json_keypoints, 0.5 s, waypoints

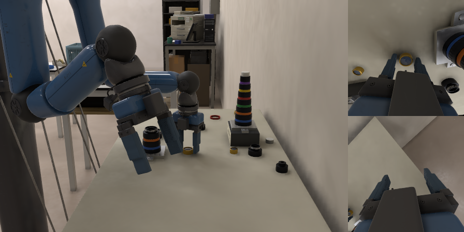R 395 -399 207, 36 -21 -91, -50 -87 0, 94. L 433 104 19, 0 0 -100, -91 42 0, 50. Base. Camera 468 -1015 480, -7 95 -30, 100 7 -1
{"right": {"points": [351.6, -373.3, 316.0, 423.8, -349.2, 207.2, 366.9, -448.0, 207.3]}, "left": {"points": [433.4, 103.4, 139.1, 401.7, 118.5, 19.2, 465.1, 89.2, 19.1]}, "base": [0.0, 0.0, 0.000]}

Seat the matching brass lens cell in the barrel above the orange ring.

{"right": {"points": [351.7, -373.3, 315.4, 423.9, -349.2, 206.5, 367.0, -448.0, 206.6]}, "left": {"points": [433.0, 103.5, 139.3, 412.0, 113.8, 19.3, 454.4, 94.0, 19.3]}, "base": [0.2, -0.2, 0.000]}
